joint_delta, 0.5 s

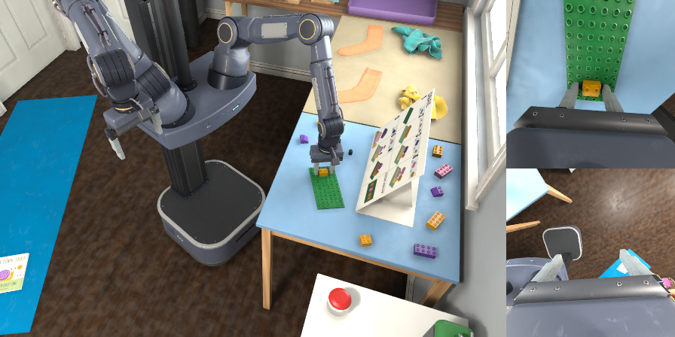R joints 9 -9 -11 102 -21 81 -17, 301 -401 1182, 0 0 -100, 0 -100 0, 110. L joints 0 70 3 77 -38 39 -12, 549 136 783, 0 0 -100, -69 -72 0, 46. Torso joints 589. Base. Camera 1013 -716 1886, -46 47 -75, 74 67 -3

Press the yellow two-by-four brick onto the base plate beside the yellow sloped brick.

R500499500501500500500500 L492465506517509520500499 B500500500
